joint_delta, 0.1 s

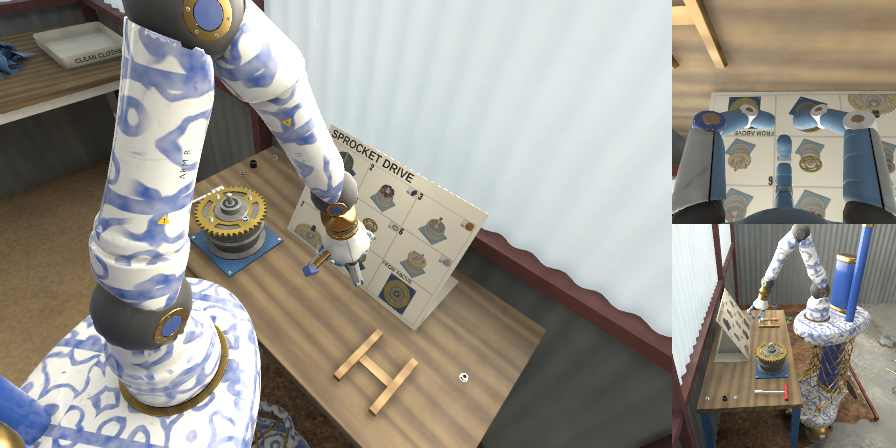R joints 26 18 -17 139 34 10 -98, 336 -246 125, 21 -18 -96, 90 42 12, 24, tips 0 -20 132, 17 9 132, -17 10 132. Torso joints 575. Base. Camera -161 -244 756, 69 5 -72, 15 -99 7

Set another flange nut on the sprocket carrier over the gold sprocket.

R667534580475518453412499t500501500i499499500m500500500 B500500500
